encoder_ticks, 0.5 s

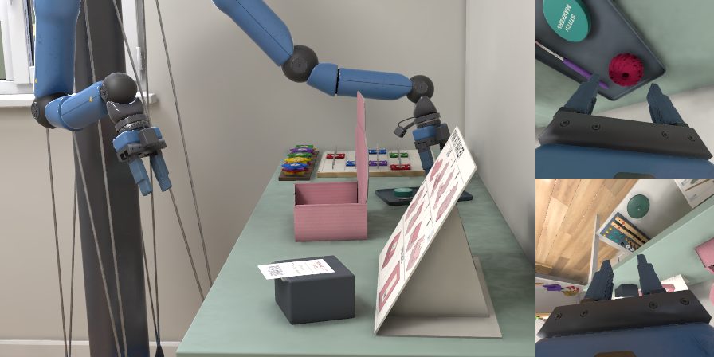R joints 5 -23 131 3 -80 -5, 392 -235 142, 47 0 -88, 0 100 0, 40. L joints 40 34 49 13 -70 -46, 565 566 59, 31 -1 -95, 4 100 0, 76. Torso joints 762. Base. Camera 1821 -1347 517, -69 70 -20, 72 70 -4
2110,1788,3534,2079,1142,1987,40,2507,2438,2600,2197,1253,1526,76,762,0,0,2048

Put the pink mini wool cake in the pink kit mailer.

2111,1788,3534,2079,1142,1987,40,2507,2471,2474,2207,1346,1502,76,762,0,0,2048
